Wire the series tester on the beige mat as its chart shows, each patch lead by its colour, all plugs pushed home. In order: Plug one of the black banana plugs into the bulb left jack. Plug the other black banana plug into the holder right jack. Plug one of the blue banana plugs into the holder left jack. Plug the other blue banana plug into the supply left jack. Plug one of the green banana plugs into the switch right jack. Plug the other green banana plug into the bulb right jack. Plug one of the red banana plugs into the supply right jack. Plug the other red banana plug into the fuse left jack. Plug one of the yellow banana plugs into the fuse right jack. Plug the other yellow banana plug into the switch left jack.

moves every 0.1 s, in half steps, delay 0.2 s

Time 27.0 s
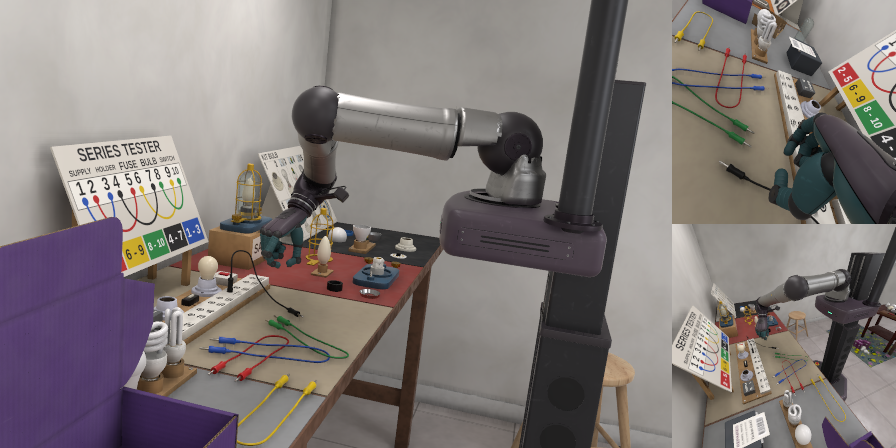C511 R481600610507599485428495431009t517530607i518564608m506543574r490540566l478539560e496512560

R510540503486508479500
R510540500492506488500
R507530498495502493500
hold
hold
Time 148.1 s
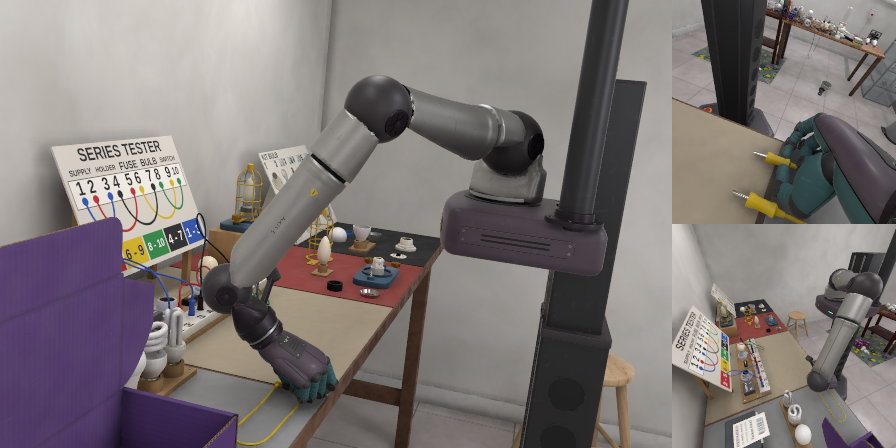C511 R501623510512593534595499469000t518535606i520556607m506543565r491541558l479541552e518505505

R464428574489516520500m500501499r499501499
R459432587484520526500r500502499
R459442590483524530500e488406572
R461452587481526533500t501505497i501495497e490414577
R462460583481526533500
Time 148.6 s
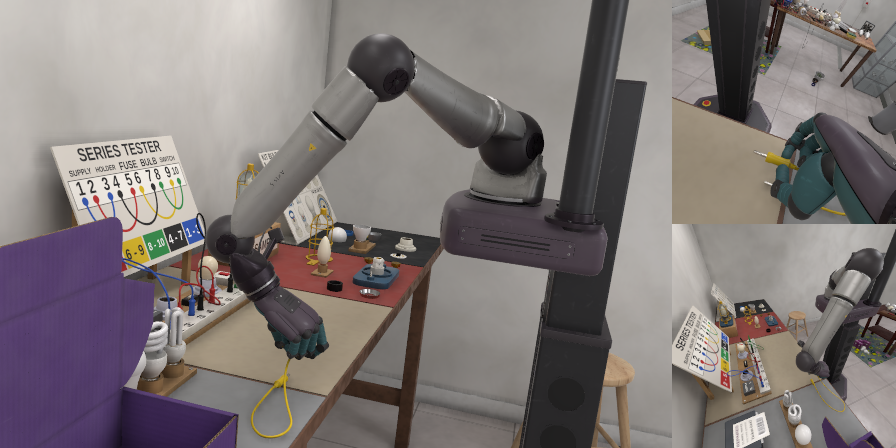C511 R495610522504596528592507461001t518535606i519557608m506545563r490542556l478542551e517488512

R465464579480526535500
R465468579480524535500t500504498i500496498
R465472579480524535500
R462474580481524533500
R462476580481526533500
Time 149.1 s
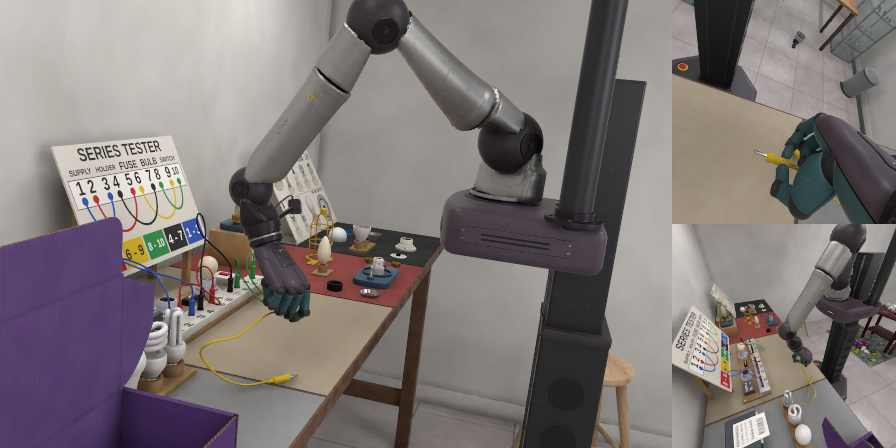C511 R485601539483598514579522442001t518535605i519557607m506545563r490543556l478542551e516471529

R463478578479526532500
R463480578480526535500
R463484575480526535500
R464486574480526535500
R465488572480524535500
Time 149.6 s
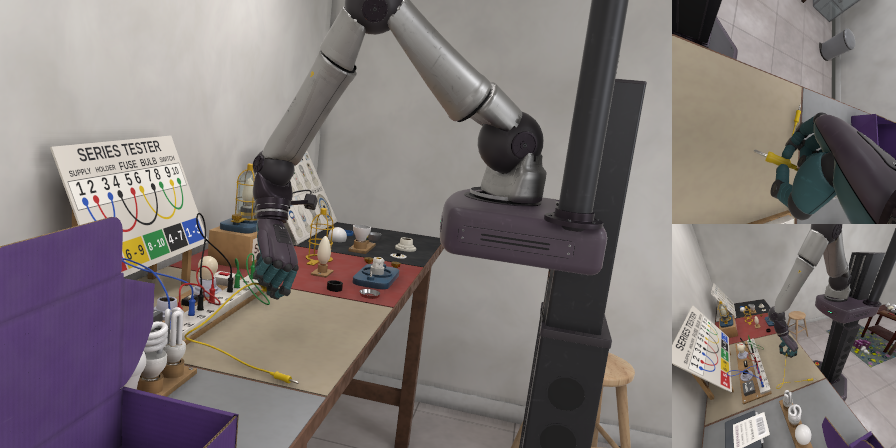C511 R475596556461592505559529425001t518535605i518557608m506545563r490543556l478542551e515463550

R467490571480524535500
R466494568480524535500
R467496563478526534500
R468498559480526535500t500505498i501494497
R469500558480526535500t500506497i501493496
